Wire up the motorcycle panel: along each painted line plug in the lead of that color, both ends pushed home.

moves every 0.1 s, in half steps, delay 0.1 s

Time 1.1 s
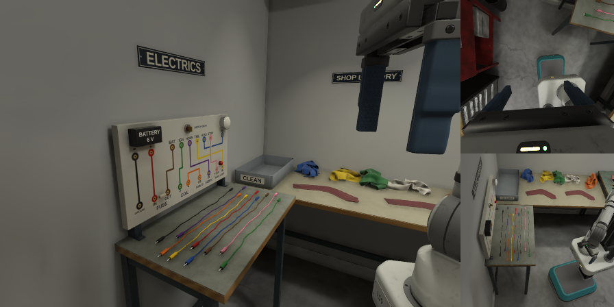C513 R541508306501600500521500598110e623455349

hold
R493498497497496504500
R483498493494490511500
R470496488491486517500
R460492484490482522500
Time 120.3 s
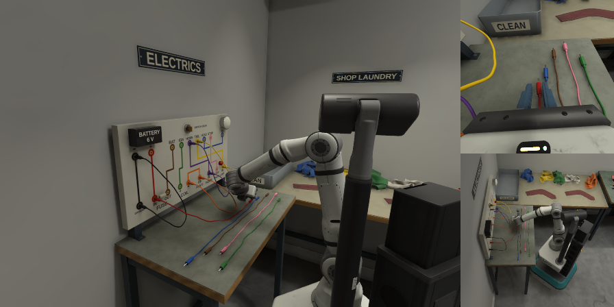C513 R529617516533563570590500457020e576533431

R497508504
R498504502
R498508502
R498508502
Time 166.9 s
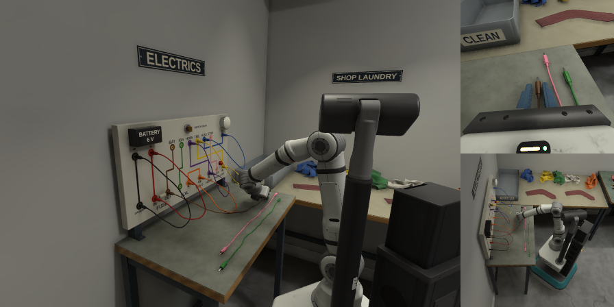C513 R548619524544563564582500443021e580533433

R496456491
R490456488
R491466486
R494478489
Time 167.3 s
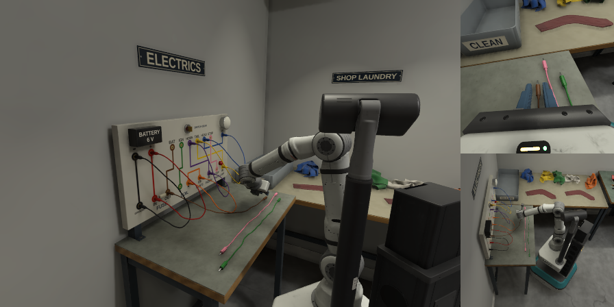C513 R547611522544563564582500443021e584532429

R495490493
hold
hold
hold
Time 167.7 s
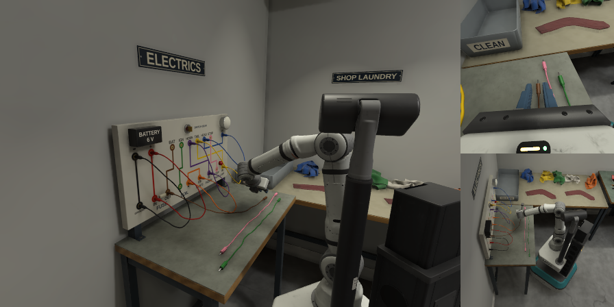C513 R546609521544563564582500443021e584531428

R511510514
R521520529
R525534538
R522542535
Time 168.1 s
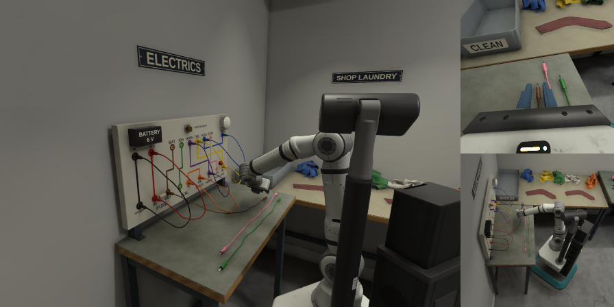C513 R550613526544563564582500443021e583532431

R514538523
R505524507
R494512489
R486506479
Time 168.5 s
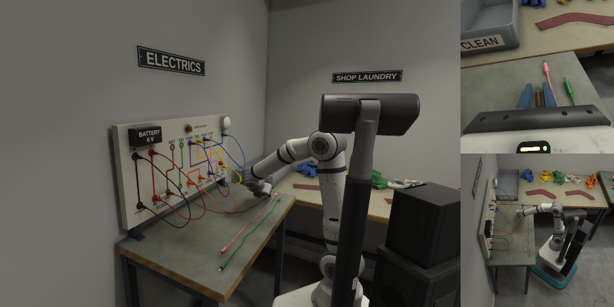C513 R551619528544563564582500443021e581533434

R483502474
R484502477500502500500
hold
R498504500
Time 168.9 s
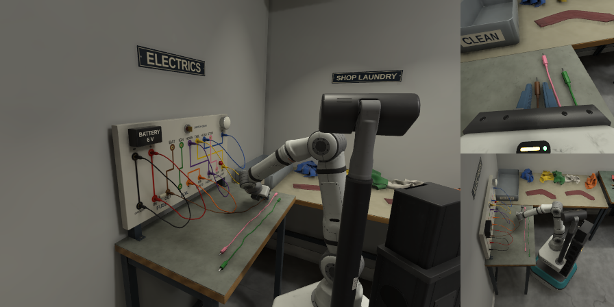C513 R548619523545563564582500442021e580533433

R502504502
hold
hold
R500502500500500500478
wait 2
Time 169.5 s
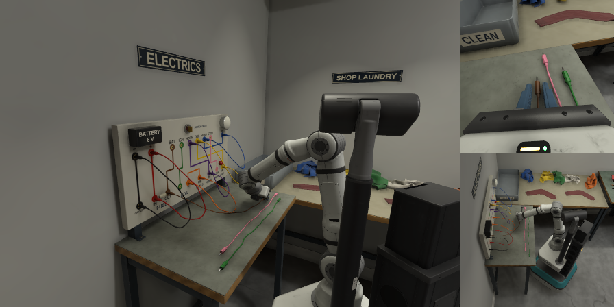C513 R548619524545563564582500442021e580533433

hold
hold
hold
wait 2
R505484497500496500500
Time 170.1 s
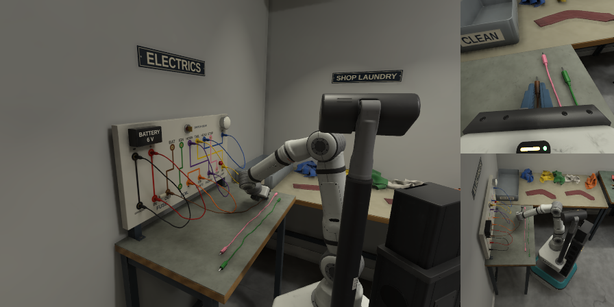C513 R549619524545563564582500442010e580533433

R510462490500492500500
R521444474500482500500
R524438460500470500500
R512436449500464500500
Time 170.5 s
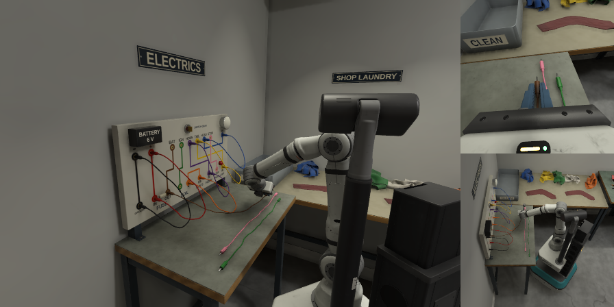C513 R552610519536563569589500453010e592530422

R492436446500464500500
R470434443498464500500
R457426439500464500500
R447424439500464500500
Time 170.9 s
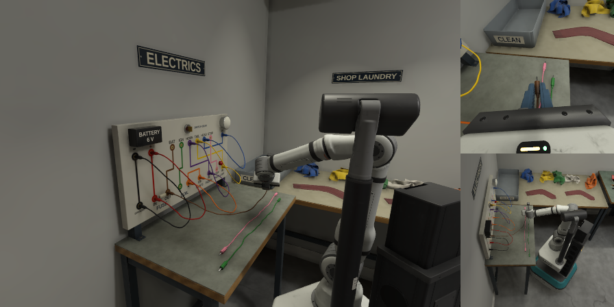C513 R547595506517563576598500479010e609531409

R442426440500464500500
R438426441500466500500
R436426443500466500500
R431428444498466500500
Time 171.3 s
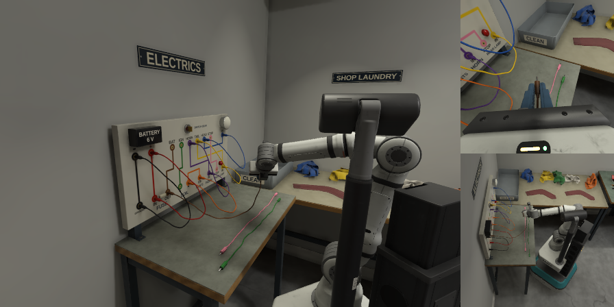C513 R534579494497563578600500504010e619533407

R429428444498466500500
R426430443500464500500
R423434444500464502500
R420436448500462502500
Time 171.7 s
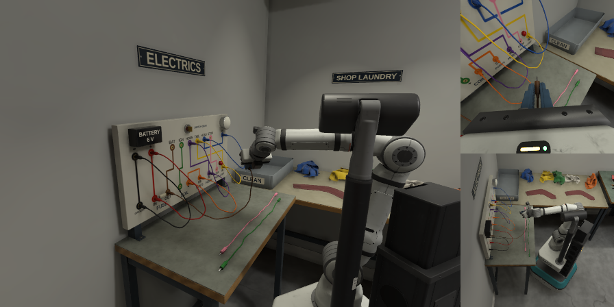C513 R519565482477563574596500530010e621534410

R416440451500462500500
R413444457500462500500
R410452462500462500500
R408460470500462500500
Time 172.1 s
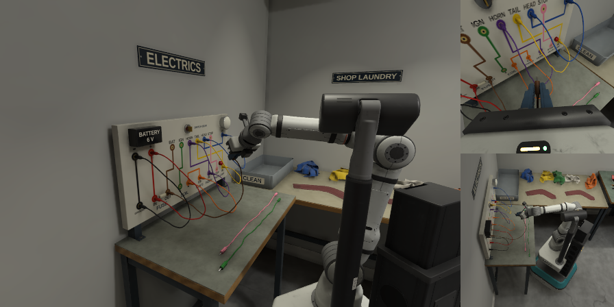C513 R501553472458563565584499555010e615532414

R403468475500462502500
R399478486500462502500
R394488498502462502500
R392500512502464500500
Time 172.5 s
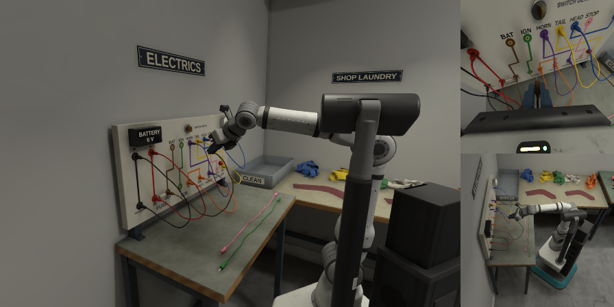C513 R479548469442563551566500576010e602530417

R395506518500466500500
R414508522500476502500
R439506521500486502500
R464504515
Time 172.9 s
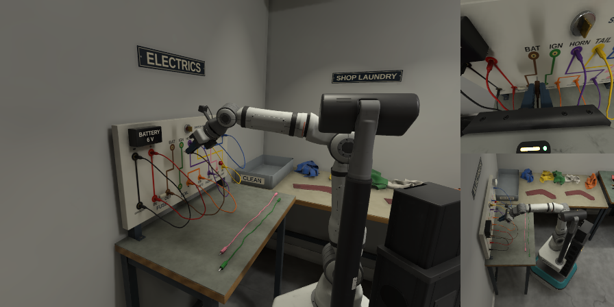C513 R461549473433563539551500586010e587531421

R480502510500498500500
R493500505
hold
hold
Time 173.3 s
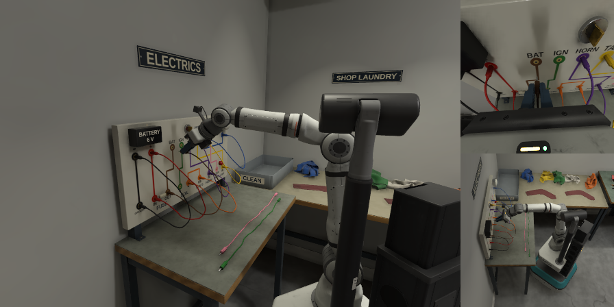C513 R458549474433563539550500587010e584531422

hold
R500500500
hold
R493496505
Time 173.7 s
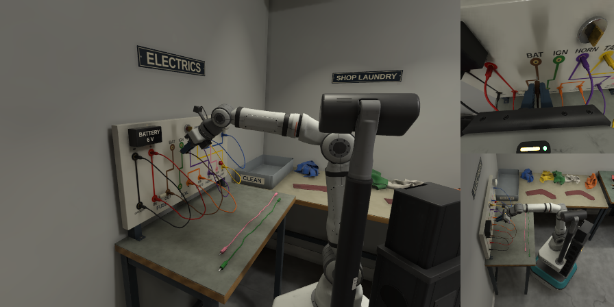C513 R458549475433563539550500587010e584531422

R479486514
R470484521
R472490517
R477494512
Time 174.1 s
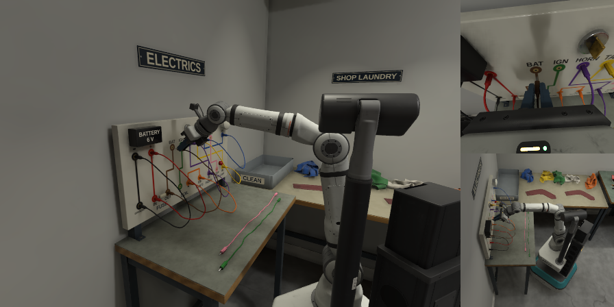C513 R453547478433563539550500587010e578532425

R482498509
R480500510
R482500511
R477502514
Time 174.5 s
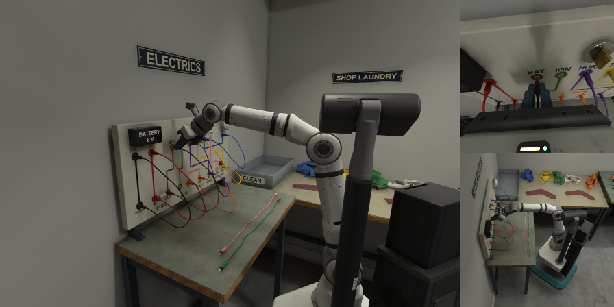C513 R450546480433563538550500587010e573533426

R479504514
R477504516
hold
hold
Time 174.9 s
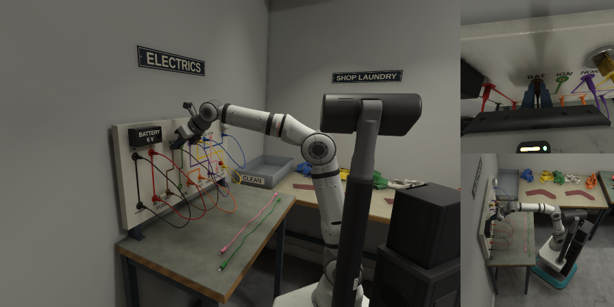C513 R448546480434564538550500587010e571534427

R484506511
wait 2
R491504506504500503510
R497504504
R500504502
R504498499
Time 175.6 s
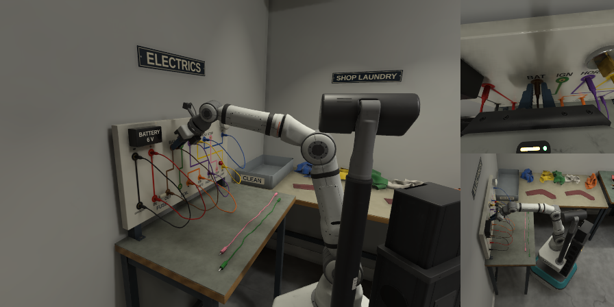C513 R448547481433564539550499587020e572534427

R516484491
R527470485500502502500
R547444477500510502500
R564430476500518500500
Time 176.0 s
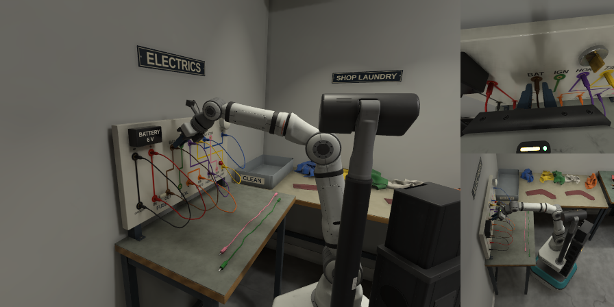C513 R454541478434563541552500585020e576532425

R583440490500528500500
R598464509500534500500
R607488525500534500500
R608508533500534500500
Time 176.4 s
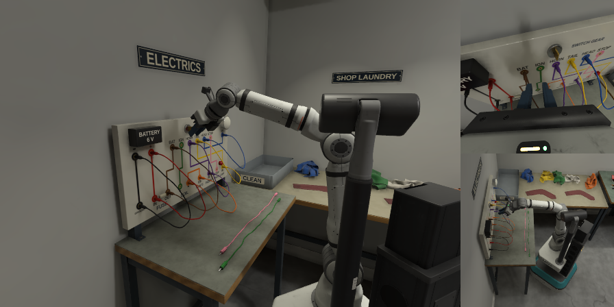C513 R473532478444562554570500572020e588531420

R606524541498534500500
R604532543498534498500
R601538544500532498500
R598542543500532498500
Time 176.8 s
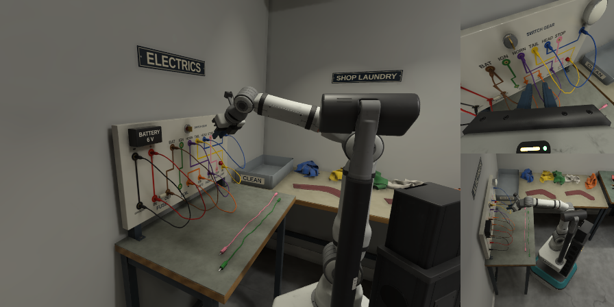C513 R495538487459563566585500553020e602530416

R595546545500532500500
R592550549500532500500
R588554550500534500500
R584558549500534498500
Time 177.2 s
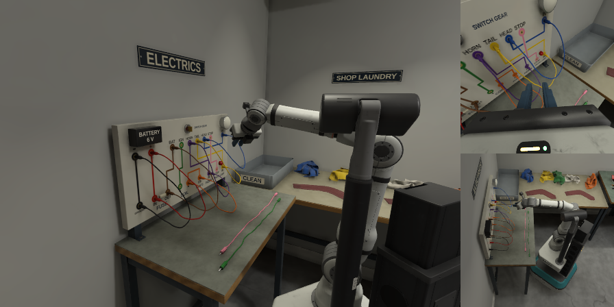C513 R513547496473562573594500535020e609531412

R580564550498532498500
R578566552498532500500
R574570551500532500500
R570572550500532500500
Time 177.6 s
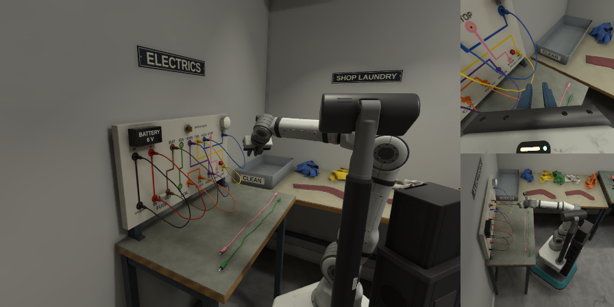C513 R532563508493563577600500509020e611532407

R568574550500534500500
R561578551500534498500
R558584548500532498500
R556586548500532500500
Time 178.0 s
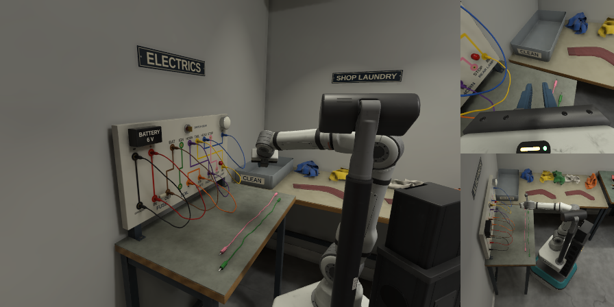C513 R546580518512563577599500485020e605531409

R552586545500532500500
R550588544500532500500
R548590544500532500500
R545588541500532500500
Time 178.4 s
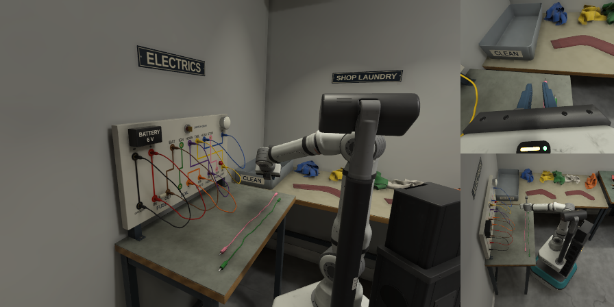C513 R557599528530563572592500462020e596530418

R531566530500524500500
R519542518500514500500
R509518506500506500500
R504506503
